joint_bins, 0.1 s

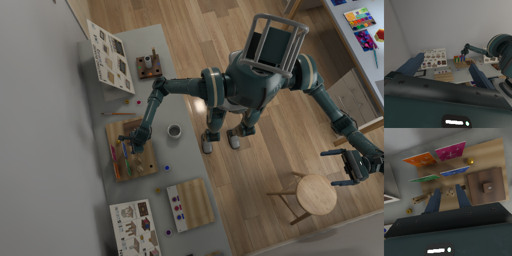R joints -39 38 55 111 -146 92 59, 184 -650 163, 4 -41 -91, -100 -8 -1, 36. L joints 66 30 -18 78 -55 88 -57, 503 140 578, -9 -99 -7, -97 11 -24, 110. Torso joints 502. Base. Camera 561 -428 1571, -29 8 -95, 18 98 3

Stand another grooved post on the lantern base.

129 126 123 126 125 123 129 84 128 128 128 128 128 128 128 255 128 128 128 128
